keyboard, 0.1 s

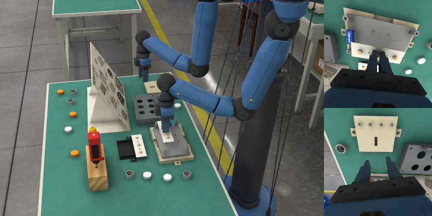R -87 1005 1785, 0 100 0, 39 0 -92, 46. L 24 997 1335, 0 100 0, 20 0 -98, 12. Base. Camera 1089, 1 56 83, 100 -1 0

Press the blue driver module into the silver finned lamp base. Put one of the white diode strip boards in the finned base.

R> a2 f1 w23 q1 L> x4
